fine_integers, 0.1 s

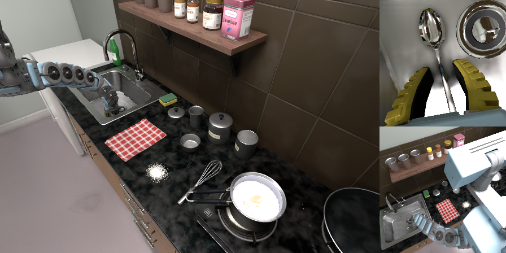R 540 459 694, 3 36 -93, 99 -11 0, 36. Base. Camera 158 -716 1633, 51 54 -67, 74 -67 2
53984,45939,69401,-21313,-19115,-3966,3588,0,0,0

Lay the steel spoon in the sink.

54070,45989,71701,-21315,-19115,-3978,3500,2,-14,0
